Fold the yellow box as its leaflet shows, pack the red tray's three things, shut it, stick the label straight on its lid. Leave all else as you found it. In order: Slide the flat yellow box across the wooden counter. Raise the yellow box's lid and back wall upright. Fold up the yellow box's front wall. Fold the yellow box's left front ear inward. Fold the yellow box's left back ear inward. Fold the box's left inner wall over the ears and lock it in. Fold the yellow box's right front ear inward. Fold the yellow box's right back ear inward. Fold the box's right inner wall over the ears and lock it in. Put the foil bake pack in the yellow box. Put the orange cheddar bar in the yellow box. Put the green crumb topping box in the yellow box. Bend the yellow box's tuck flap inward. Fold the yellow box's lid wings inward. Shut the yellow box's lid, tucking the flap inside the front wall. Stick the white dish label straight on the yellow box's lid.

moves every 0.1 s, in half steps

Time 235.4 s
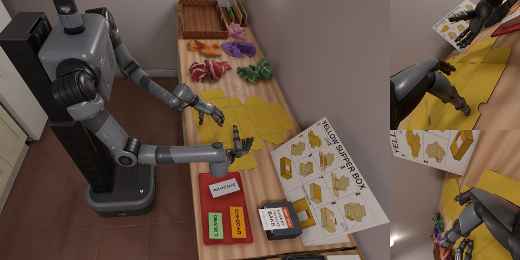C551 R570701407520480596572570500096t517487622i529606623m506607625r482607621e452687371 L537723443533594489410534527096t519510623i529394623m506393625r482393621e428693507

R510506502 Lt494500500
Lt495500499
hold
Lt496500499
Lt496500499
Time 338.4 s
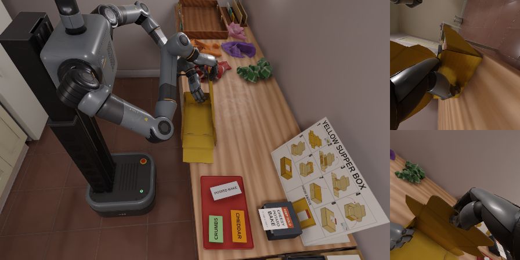C551 R530665464521598502597479510000t517538623i524553624m506551624r487550620e480666382 L525724487558580486503516599015t517461623i526429624m506429625r485428622e438643560

Lt499520500i501490500r500497499
Li501490501m500496500r500500499
Lt500508501i501494501r500503499
Lt500501501i500498501r500503500
Lt500496501i500504500m500499500r500501500
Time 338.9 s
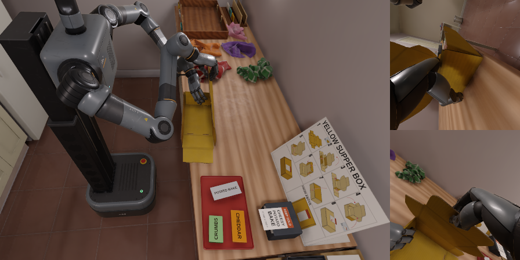C551 R530665464521598502597479510000t517538623i524553624m506551624r487550620e480666382 L525724487559580486503516599041t517478624i527418625m506423625r485426621e437643560

Lt500495500m500499500r500499500
Lt500495500i500505500
Lt500496500i500501500
Lt500496500r500501500
Lt500497500
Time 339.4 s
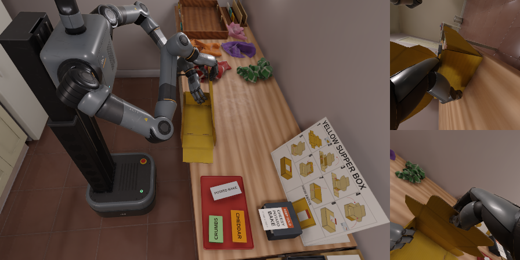C551 R530665464521598502597479510000t517538623i524553624m506551624r487550620e480666382 L525724487559580486503516599033t517471624i526421625m506422625r485425621e437643560

Lt500497500
Lt500497500
Lt500497500
Lt500496500
hold
Lt500497500
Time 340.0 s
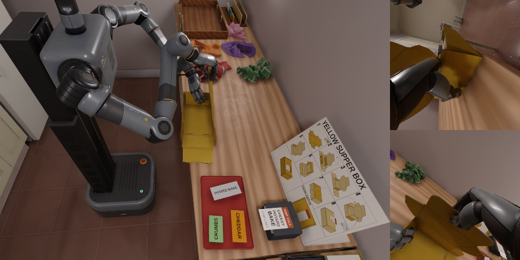C551 R530665464521598502597479510000t517538623i524553624m506551624r487550620e480666382 L525724487559580486503516599028t517466624i526421625m506422625r485426621e437643560

Lt500497500
Lt500496500
hold
Lt500496500
Lt500496500
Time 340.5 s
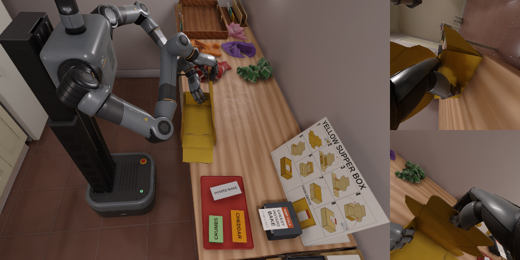C551 R530665464521598502597479510000t517538623i524553624m506551624r487550620e480666382 L525724487559580486503516599024t517462624i526421625m506422625r485426621e437643560

Lt500496500
Lt500499499i500502500m500501500
Lt500496497i500505499m500502499r500502500
Lt501494497m500503499
L500502500
